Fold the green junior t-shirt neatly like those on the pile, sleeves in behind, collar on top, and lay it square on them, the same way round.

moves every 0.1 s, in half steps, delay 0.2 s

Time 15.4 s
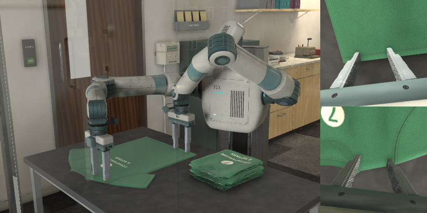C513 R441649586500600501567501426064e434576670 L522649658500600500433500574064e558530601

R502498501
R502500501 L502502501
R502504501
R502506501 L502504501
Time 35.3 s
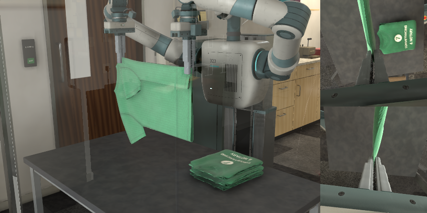C513 R454548668500600499419500442004e449502755 L518548579500600500581500558004e591504550

B500500433
B500500441
B500500451
B500500463
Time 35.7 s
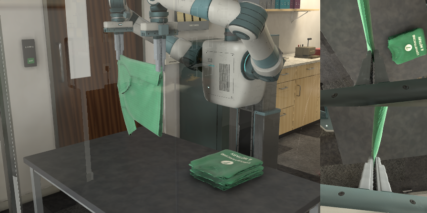C513 R451548699500600499408500461004e463502783 L495548598500600500592500540004e561504554

B500500476
B500500489
hold
hold
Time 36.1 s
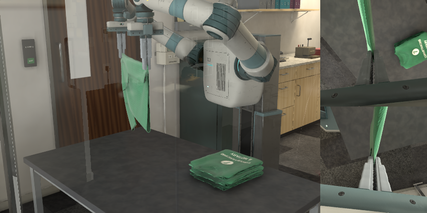C513 R452548713500600499405499470004e470502793 L486548609500600500595500530004e550504557

hold
hold
hold
hold
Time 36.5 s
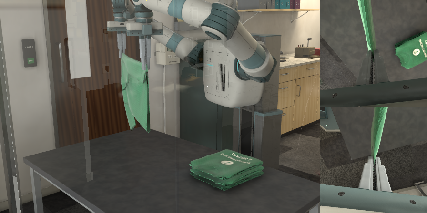C513 R452548712500600500405500470004e470502793 L486548608500600500595500530004e550504557

hold
hold
hold
hold
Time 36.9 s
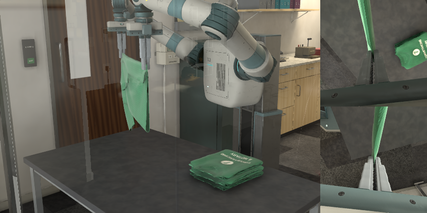C513 R452548712500600499405500470004e470502793 L486548608500600500595500530004e550504557

hold
hold
hold
hold
hold
